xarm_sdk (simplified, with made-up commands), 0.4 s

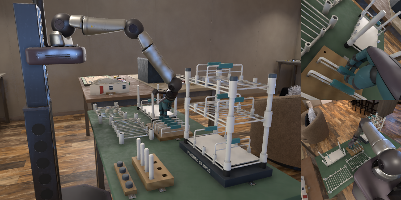R 572 -74 72, 0 0 -100, 0 100 0, 8, tips 15 35 125, 24 58 126, 7 58 126, -10 40 63, -21 40 56. Base. Camera 83 -1282 481, 31 92 -23, 95 -32 -1
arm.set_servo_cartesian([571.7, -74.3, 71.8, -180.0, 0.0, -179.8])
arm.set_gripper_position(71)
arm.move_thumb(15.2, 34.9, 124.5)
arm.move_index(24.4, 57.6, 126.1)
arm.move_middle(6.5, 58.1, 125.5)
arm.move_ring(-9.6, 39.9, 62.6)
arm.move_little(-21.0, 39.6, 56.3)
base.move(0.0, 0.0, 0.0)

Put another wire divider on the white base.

arm.set_servo_cartesian([572.4, -75.0, 99.6, -179.9, 0.0, -179.7])
arm.set_gripper_position(0)
arm.move_thumb(16.0, 44.6, 121.8)
arm.move_index(22.5, 51.2, 123.9)
arm.move_middle(6.1, 54.0, 123.4)
arm.move_ring(-9.5, 40.0, 58.6)
arm.move_little(-20.1, 40.7, 53.7)
base.move(-0.1, -0.1, 0.0)
